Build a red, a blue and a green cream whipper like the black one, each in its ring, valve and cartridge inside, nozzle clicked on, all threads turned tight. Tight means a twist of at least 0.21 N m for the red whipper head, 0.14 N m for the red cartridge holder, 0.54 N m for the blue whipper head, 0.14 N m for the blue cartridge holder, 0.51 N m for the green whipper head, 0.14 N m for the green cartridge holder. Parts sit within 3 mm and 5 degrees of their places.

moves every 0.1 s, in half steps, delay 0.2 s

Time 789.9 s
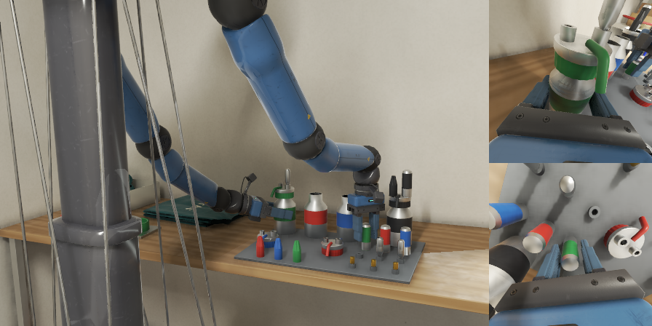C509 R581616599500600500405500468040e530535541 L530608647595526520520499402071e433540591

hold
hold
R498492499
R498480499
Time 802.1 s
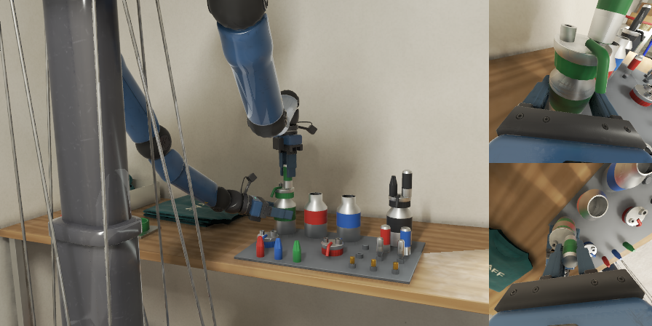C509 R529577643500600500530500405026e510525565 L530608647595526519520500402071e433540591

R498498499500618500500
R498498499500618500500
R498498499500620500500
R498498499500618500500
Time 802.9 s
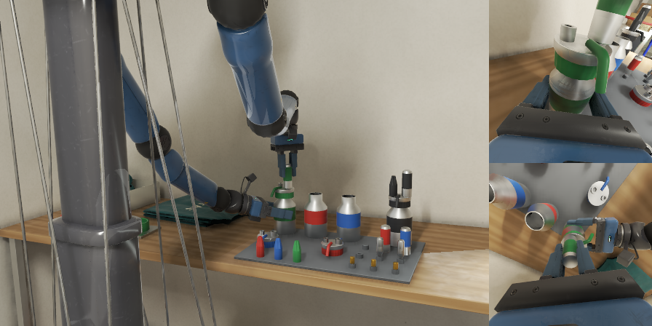C509 R529577643500600499400500492026e510524565 L530608647595526519520499402071e433540591

R500498497500618500500
R498498499500620500500
R498498499500618500500
R500498500500618500500
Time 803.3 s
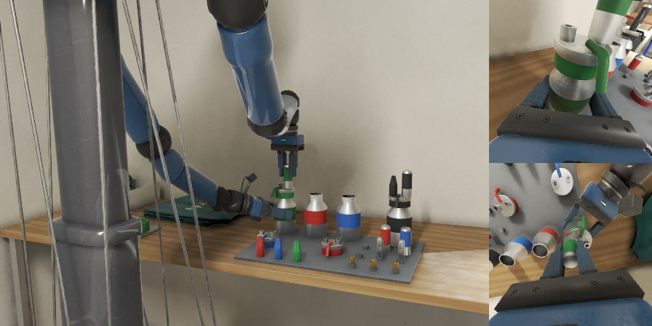C509 R529577643500600500440500580026e510524565 L530608647595526519520499402071e433540591

R500498500500618500500
R501498498501620498500
R500498497501620498500
R500498497500618500500
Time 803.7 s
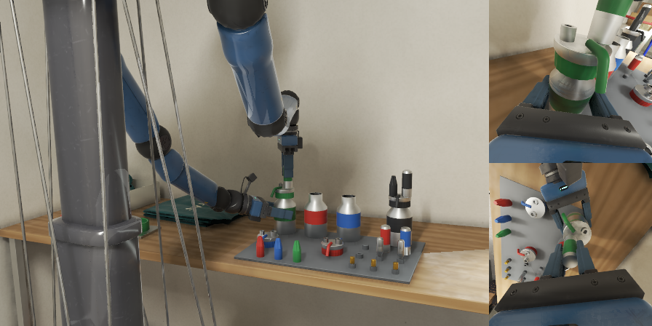C509 R529577643499600500526500597026e510525565 L530608647595526519520500402071e434540591

R501498498500618500500
R500498500498618499500
R500498500498618499500
R500496497500592500500
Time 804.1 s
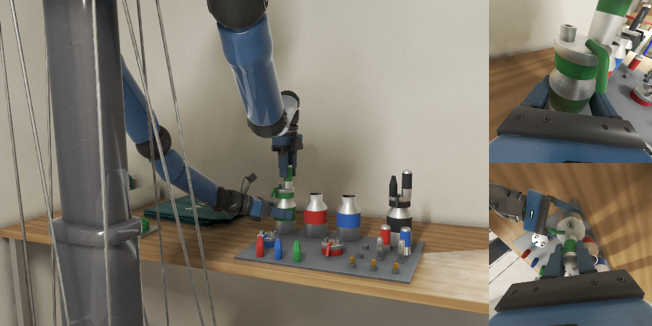C509 R529577643500600500592500540026e510525565 L530608647595526519520500402071e433540591

R500496497500544500500
hold
hold
R500498497498500499512
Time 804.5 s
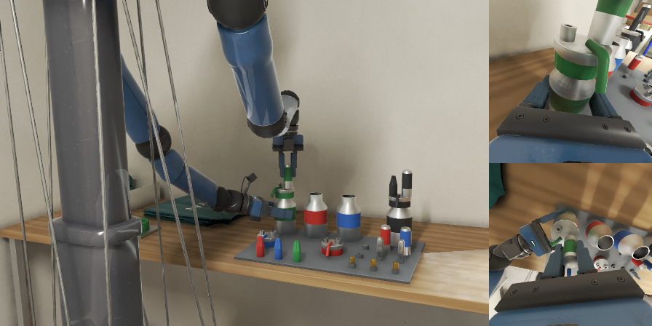C509 R529577643500600501600500499026e510525565 L530608647595526519520500402071e433540591

hold
hold
R498498499500500500500
R498498499500492500500
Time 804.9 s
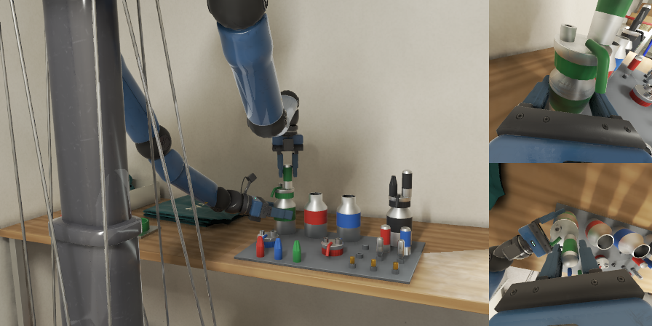C509 R529577643500600500600500499038e510525565 L530608647595526519520499402071e434540591

R498500499500450500500
R500500500500404500500
R500500500500384500500
R500498500500382500500
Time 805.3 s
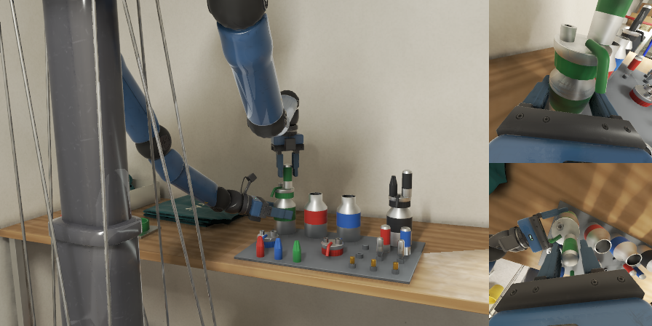C509 R529577643500600500589500546038e510525565 L530608647595526519520499402071e433540591

R498498499500382500500
R498500499500382500500
R498500499500382500500
R500500500500382500500
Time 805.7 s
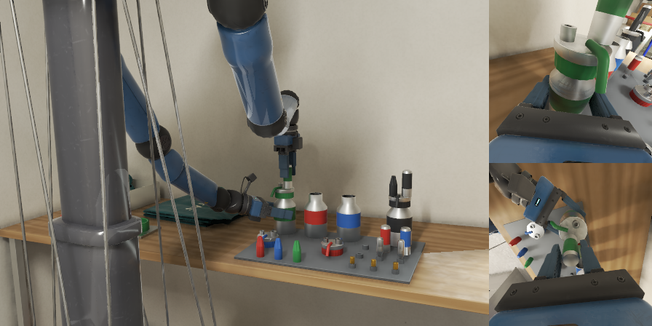C509 R529577643500600500531500595038e510525565 L530608647595526519520499402071e433540591

R500498500500382500500
R498498499500382500500
R498498499500382500500
R498500499500382500500
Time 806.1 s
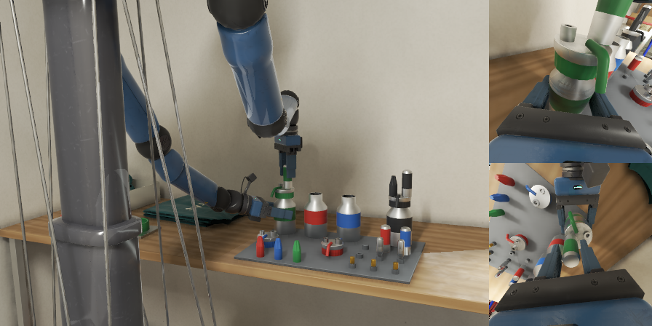C509 R529577643500600500445500583038e510525565 L530608647595526519520499402071e433540591

R500500500500382500500
R501500498500382500500
R501498498500382500500
R498498499500382500500
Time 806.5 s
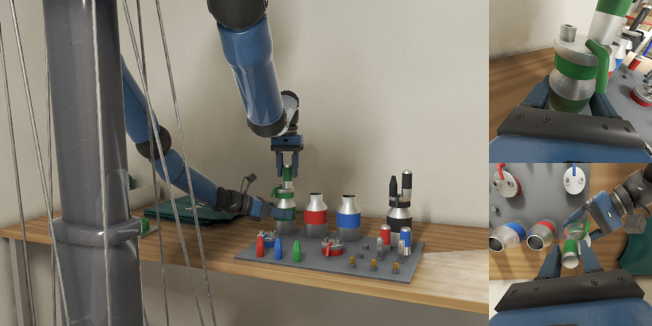C509 R529577643500600500400500509038e510525565 L530608647595526519520499402071e433540591

R498500499500380500500
R500500500500380500500
R500500500500382500500
R500498500501382498500
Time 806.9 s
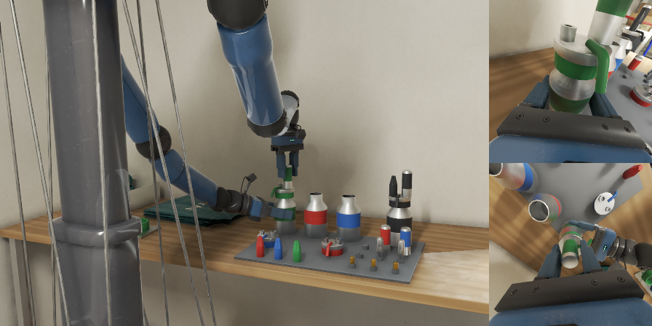C509 R529577643500600500431500427038e510524565 L530608647595526520520499402071e433540591

R498498499501382498500
R498500499500382500500
R500500500500382500500
R501498498500382500500
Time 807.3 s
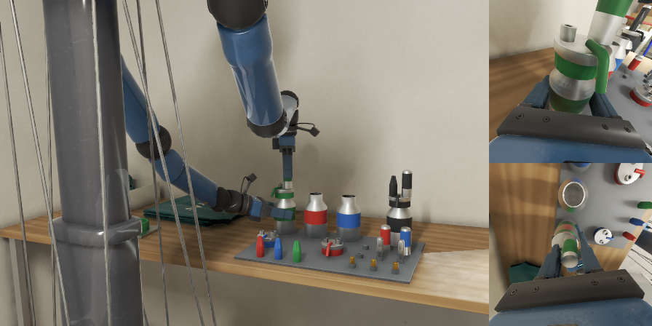C509 R529577643500600500514500401038e510525565 L530608647595526520520499402071e433540591

R500498497500382500500
R498500499500390500500
R500500500500432500500
R500498500500476500500
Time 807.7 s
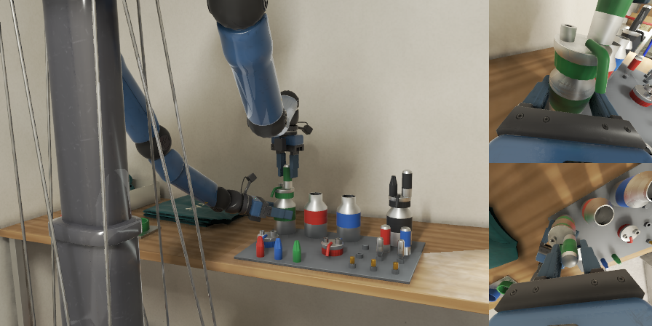C509 R529577643500600500585500447038e510525565 L530608647595526520520499402071e433540591

hold
hold
R498500499500502500478
hold
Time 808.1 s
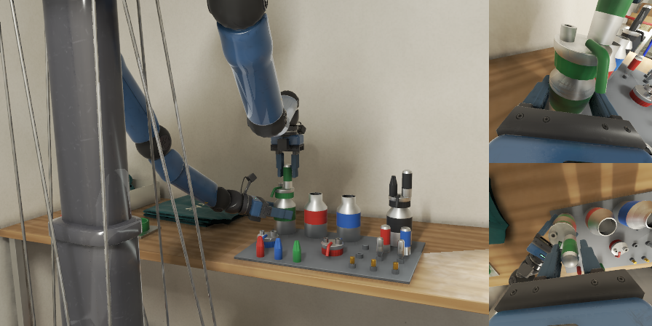C509 R529577643500600500590500456038e510525565 L530608647595526520520499402071e433540591

hold
hold
hold
hold
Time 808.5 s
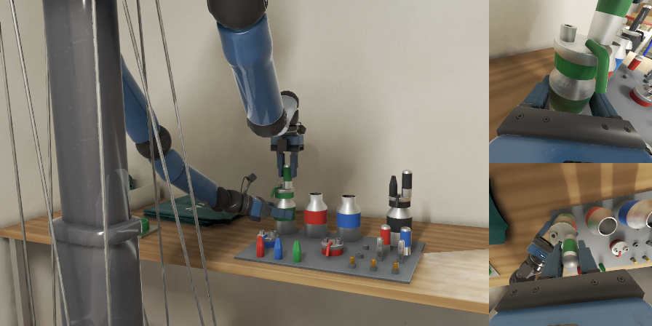C509 R529577643500600500590500456027e510525565 L530608647595526520520499402071e433540591

R500498500500508500500
R498498499500548500500
R498498499500594500500
R498498499500614500500
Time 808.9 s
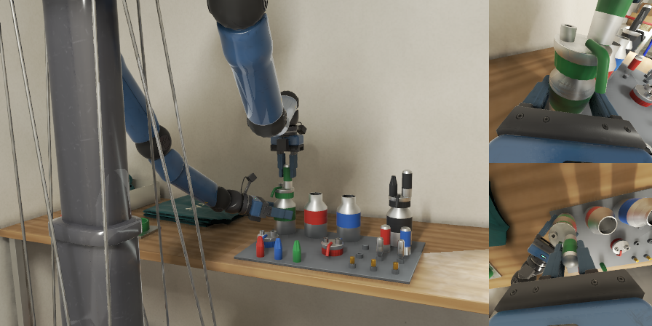C509 R529577643500600500582500442027e510525565 L530608647595526519520499402071e434540591

R500498497500618500500
R500498497500618500500
R500498497500618500500
R500498500500618500500
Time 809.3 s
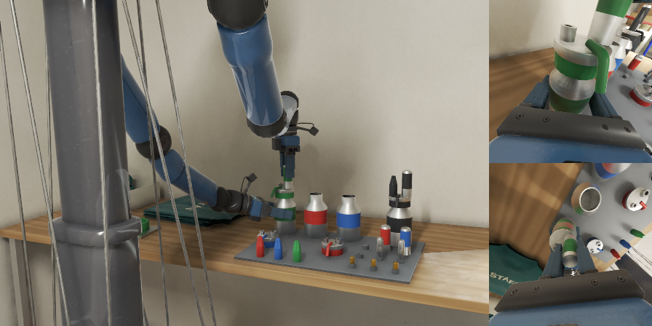C509 R529578643500600500508500400027e510525565 L530608647595526519520500402071e433540591

R500498500500620500500
R500498497500620500500
R500498497500618500500
R500498497498618499500
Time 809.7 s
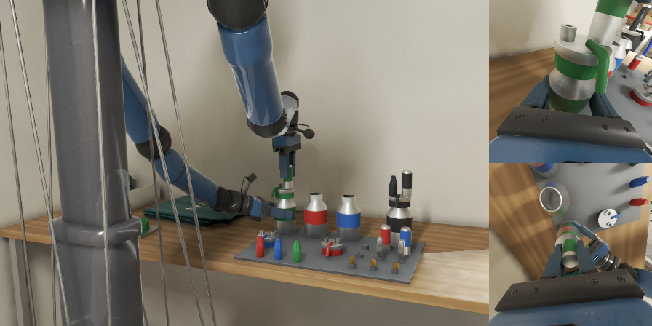C509 R529578643500600500426500432027e510525565 L530608647595526519520500402071e433540591

R500498497498620499500
R500498497500618500500
R500498497500618500500
R498498499498618499500
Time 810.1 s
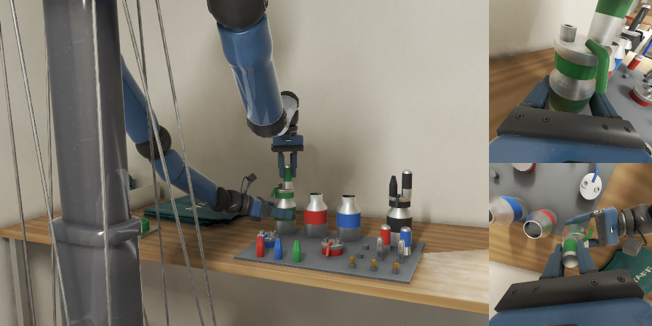C509 R529578643500600500403500526027e510525565 L530608647595526519520500402071e433540591

R498498499498618499500
R498498499500618500500
R500498497500618500500
R500498497500620500500
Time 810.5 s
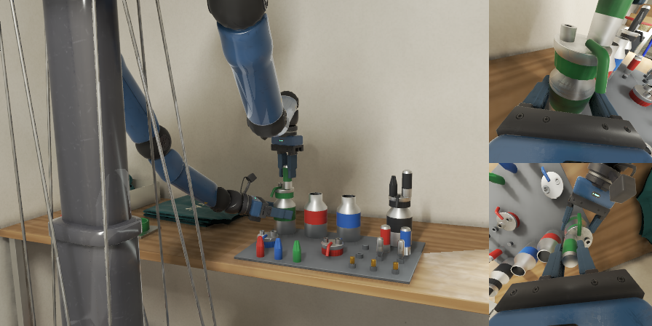C509 R529578643500600500450500586027e510525565 L530608647595525519520499402071e433540591

R500498497500620500500
R498498499499618502500
R498498499499618502500
R498498499500618500500
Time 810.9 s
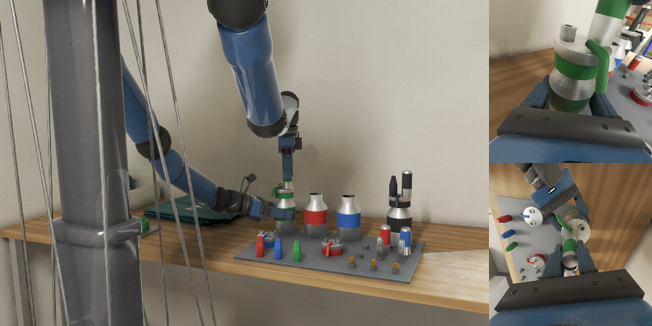C509 R529578643500600500536500593027e510525565 L530608647595526519520499402071e433540591

R498498499500618500500
R498498499500620500500
R498498499500612500500
R498498499500568500500
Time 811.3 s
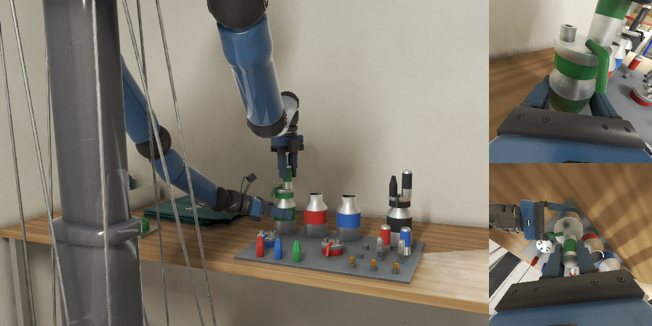C509 R529578643500600500598500519027e510525565 L530608647595526519520499402071e433540591

R498498499500524500500
hold
hold
R498498499502500501511
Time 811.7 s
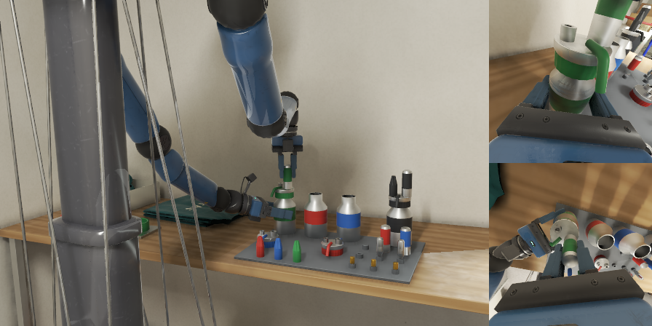C509 R529578643500600500600500499027e510525565 L530608647595526519520499402071e433540591

hold
hold
hold
R501498498500492500500
R501498498500454500500
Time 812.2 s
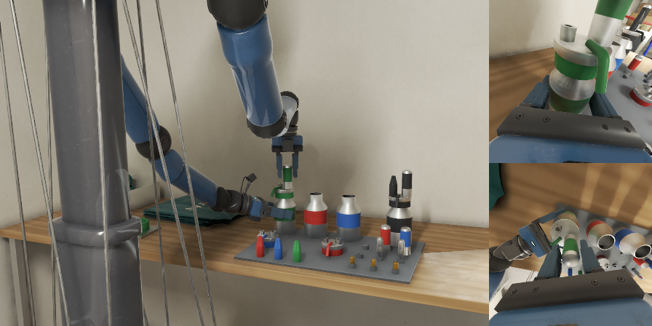C509 R529578643500600501600500499038e510525565 L530608647595526520520499402071e433540591

R500500500500414500500
R500500500500398500500
R498498499500394500500
R498498499500394500500
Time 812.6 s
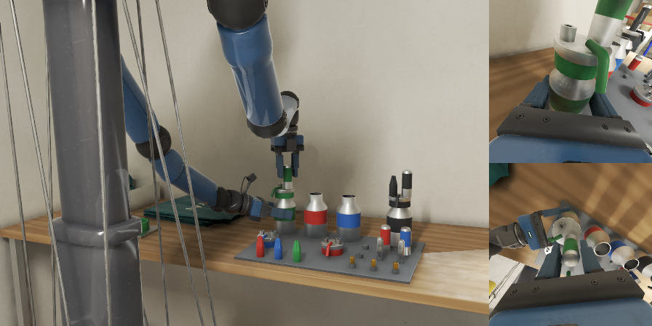C509 R529578643500600500587500550038e510525565 L530608647595526520520499402071e433540591

R500500500500392500500
R501500498500392500500
R500498497500400500500
R498498499500440500500
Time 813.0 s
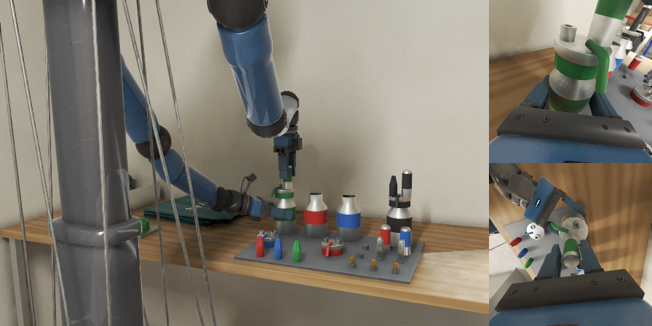C509 R529578643500600500523500597038e510525565 L530608647595526520520499402071e433540591

R500500500500478500500
hold
hold
R498498499500502500478
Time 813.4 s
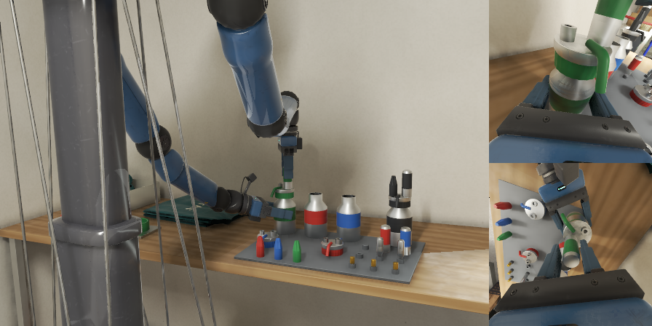C509 R529578643500600500495500600038e510525565 L530608647595526520520499402071e433540591

hold
hold
hold
hold
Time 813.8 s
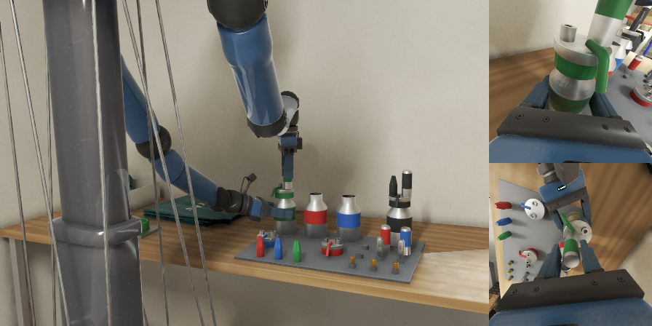C509 R529578643500600500496500600028e510525565 L530608647595526519520499402071e433540591

hold
R500498497500508500500
R501498498500544500500
R501500498500586500500
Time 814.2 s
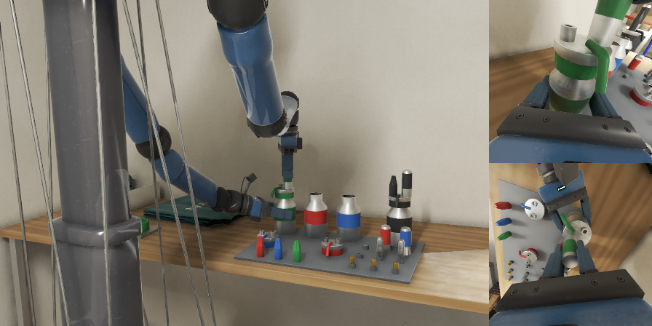C509 R529578643500600500497500600027e510525565 L530608647595526519520500402071e433540591

R500498500498604499500
R498498499498604499500
R500500497501588498500
R500500497500568500500
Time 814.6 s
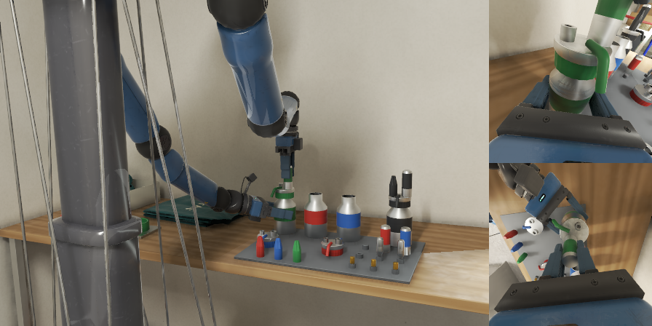C509 R529578643500600500556500583027e510524565 L530608647595526519520499402071e434540591

R500498497498554499500
R500498497498546499500
R500500497500540500500
R501500498500534500500
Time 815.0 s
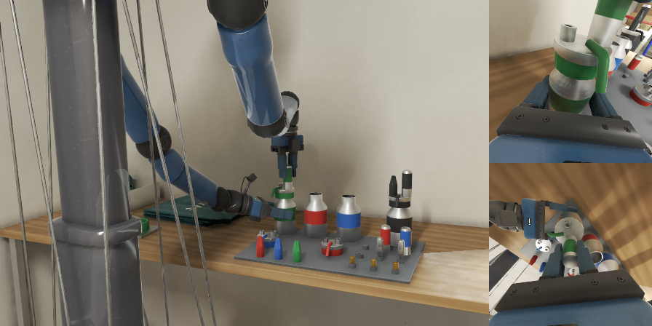C509 R529578643500600500589500546027e510525565 L530608647595526519520500402071e434540591

R500498500498528499500
R498498499498522499500
hold
R498500499500506500500
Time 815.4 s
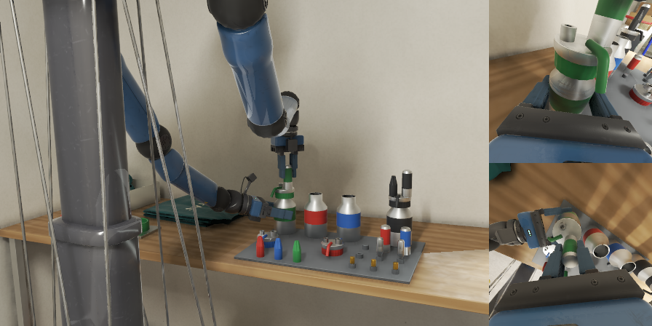C509 R529578643500600500597500523027e510525565 L530608647595526518519499402071e434540591

hold
R501498498
hold
hold
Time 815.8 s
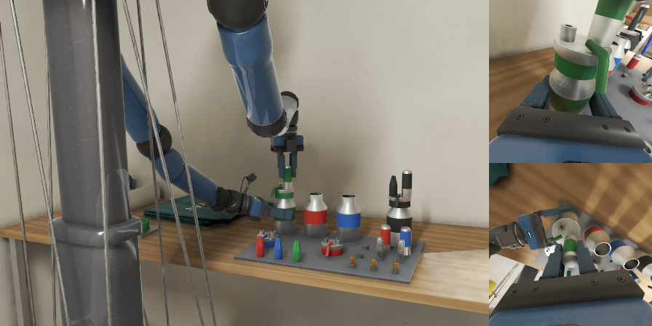C509 R529578643500600500597500522027e510525565 L530608647595526518519499402071e434540592

R498500499500502500513
hold
hold
hold
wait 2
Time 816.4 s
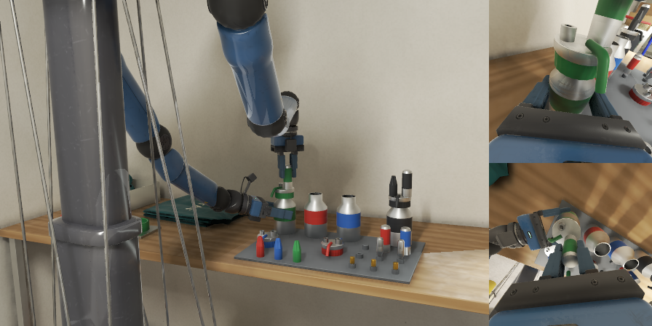C509 R529578643500600500597500522035e510525565 L530608647595526519520499402071e434540591

R500490500
R500476500
R500460497
R500444494501500498500
